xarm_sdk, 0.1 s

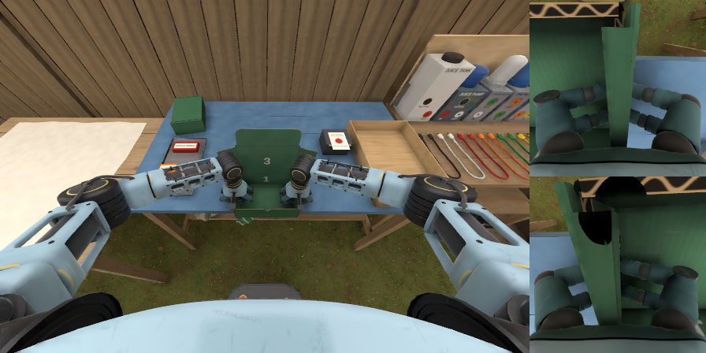R 465 -119 797, 1 -1 -100, 2 100 -1, 6, tips 19 -13 106, 19 9 104, -19 10 105, -19 -12 105. L 462 107 808, 0 0 -100, 0 100 0, 8, tips 19 13 106, 19 -11 105, -19 -10 104, -19 13 105. Base. Head 0 54. Camera 127 1 1444, 58 0 -81, 0 -100 0
right.set_servo_cartesian([465.0, -119.5, 797.1, -179.6, 0.5, 179.0])
right.set_gripper_position(44)
right.move_thumb(18.6, -13.4, 106.1)
right.move_index(18.6, 8.6, 104.2)
right.move_middle(-18.6, 9.8, 104.8)
right.move_ring(-18.6, -12.2, 104.8)
left.set_servo_cartesian([462.4, 106.6, 808.5, -179.8, 0.1, -179.9])
left.set_gripper_position(62)
left.move_thumb(18.5, 13.1, 106.0)
left.move_index(18.6, -11.3, 104.8)
left.move_middle(-18.6, -10.3, 104.5)
left.move_ring(-18.6, 12.5, 105.2)
base.move(0.0, 0.0, 0.0)
head.move(0.0, 54.3)

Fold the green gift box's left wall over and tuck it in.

right.set_servo_cartesian([464.8, -119.3, 795.8, -179.6, 0.4, 179.1])
right.set_gripper_position(16)
right.move_thumb(18.6, -10.5, 103.1)
right.move_index(18.6, 6.1, 102.0)
right.move_middle(-18.6, 6.4, 102.0)
right.move_ring(-18.6, -9.6, 102.2)
left.set_servo_cartesian([462.5, 105.5, 808.7, -179.8, 0.1, -180.1])
left.set_gripper_position(0)
left.move_thumb(18.5, 9.9, 101.6)
left.move_index(18.6, -7.2, 102.2)
left.move_middle(-18.6, -3.8, 99.6)
left.move_ring(-18.6, 3.9, 98.8)
base.move(-0.1, -0.1, 0.0)
head.move(0.1, 54.3)
